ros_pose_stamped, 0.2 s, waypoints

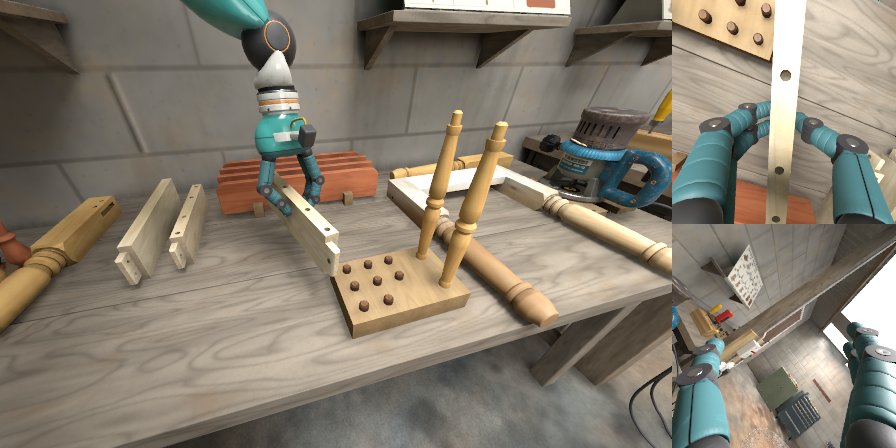R 533 -356 1110, 94 -6 35, -34 -44 83, 126, tips 0 -75 146, 12 74 147, -12 74 147. L 441 326 812, -11 -17 -98, -94 35 4, 16, tips 0 16 144, 12 -17 146, -12 -17 146. Base. Head 35 34. Camera 179 51 1029, 67 48 -57, 58 -81 0
right_pose: {position: {x: 0.5330, y: -0.3556, z: 1.1100}, orientation: {x: 0.498, y: 0.280, z: 0.687, w: 0.448}}
right_gripper: {position: 0.1261}
right_thumb: {thumb_x: 0.0000, thumb_y: -0.0749, thumb_z: 0.1456}
right_index: {index_x: 0.0115, index_y: 0.0737, index_z: 0.1467}
right_middle: {middle_x: -0.0115, middle_y: 0.0737, middle_z: 0.1467}
left_pose: {position: {x: 0.4414, y: 0.3261, z: 0.8117}, orientation: {x: 0.570, y: -0.816, z: 0.041, w: 0.094}}
left_gripper: {position: 0.0155}
left_thumb: {thumb_x: 0.0000, thumb_y: 0.0156, thumb_z: 0.1443}
left_index: {index_x: 0.0115, index_y: -0.0169, index_z: 0.1463}
left_middle: {middle_x: -0.0115, middle_y: -0.0171, middle_z: 0.1464}
base: {forward: 0.0000, left: 0.0000, turn_left: 0.000}
head: {pan: 0.619, tilt: 0.601}

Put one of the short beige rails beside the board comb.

right_pose: {position: {x: 0.5327, y: -0.3557, z: 1.1103}, orientation: {x: 0.498, y: 0.280, z: 0.688, w: 0.448}}
right_index: {index_x: 0.0115, index_y: 0.0736, index_z: 0.1468}
right_middle: {middle_x: -0.0115, middle_y: 0.0736, middle_z: 0.1468}
left_pose: {position: {x: 0.4771, y: 0.3559, z: 0.8009}, orientation: {x: 0.743, y: -0.666, z: 0.041, w: 0.060}}
left_gripper: {position: 0.0006}
left_thumb: {thumb_x: 0.0000, thumb_y: -0.0115, thumb_z: 0.1303}
left_index: {index_x: 0.0115, index_y: 0.0071, index_z: 0.1354}
left_middle: {middle_x: -0.0115, middle_y: 0.0062, middle_z: 0.1360}
base: {forward: -0.0002, left: -0.0001, turn_left: 0.000}
head: {pan: 0.628, tilt: 0.590}
